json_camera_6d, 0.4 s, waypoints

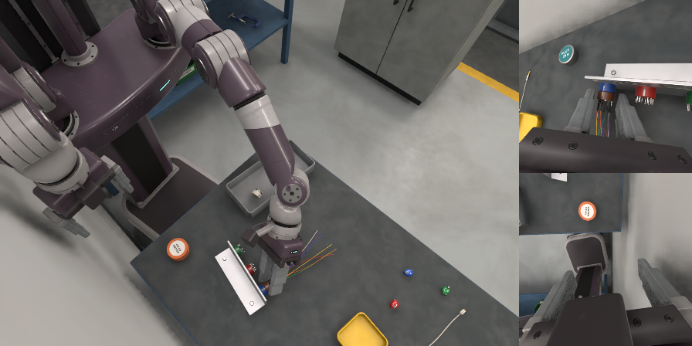R -281 61 575, 0 47 88, -58 72 -38, 94. L 23 236 690, -18 93 31, -50 -36 79, 33. Camera 754, -1 -47 -88
{"right": {"position": [-0.281, 0.061, 0.575], "rotation": [0.815, 0.509, -0.276, -0.579, 0.720, -0.383], "gripper": 0.094}, "left": {"position": [0.023, 0.236, 0.690], "rotation": [-0.849, 0.011, -0.528, -0.496, -0.359, 0.791], "gripper": 0.033}}

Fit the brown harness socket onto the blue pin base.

{"right": {"position": [-0.281, 0.061, 0.575], "rotation": [0.816, 0.508, -0.277, -0.578, 0.720, -0.384], "gripper": 0.094}, "left": {"position": [0.046, 0.177, 0.677], "rotation": [-0.849, 0.022, -0.527, -0.495, -0.379, 0.782], "gripper": 0.057}}
